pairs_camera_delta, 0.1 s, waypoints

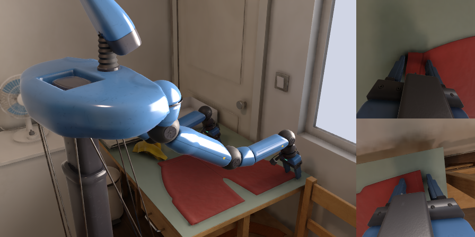R 552 261 1671, 31 78 54, 51 34 -79, 56. L 213 143 1951, 32 78 54, 51 34 -79, 56. Base. Camera 949, -2 -91 -41

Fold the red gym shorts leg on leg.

R: position x=+0 y=+4 z=+3 rotation rx=-0.1 ry=+0.0 rz=+0.1 grip=-7 | L: position x=+1 y=+5 z=+2 rotation rx=-0.3 ry=-0.5 rz=+0.0 grip=-7 | base forward=+0 left=+0 turn_left=+0.0
